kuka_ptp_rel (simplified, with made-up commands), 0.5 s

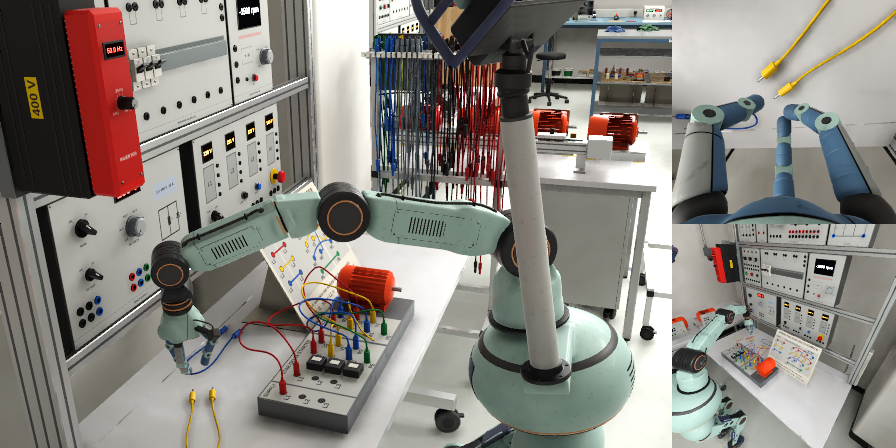R joints -28 61 40 -13 72 -17, 599 289 95, 4 -13 -99, 67 74 -7, 19, tips 0 -34 147, 7 4 147, -8 5 147. Torso joints 219. Base. Camera -141 1335 881, 33 -87 -36, -94 -34 -3

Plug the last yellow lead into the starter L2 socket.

PTP_REL {A1 2.75, A2 5.83, A3 -6.97, A4 7.23, A5 -0.39, A6 5.08}
GRIP(19.0)
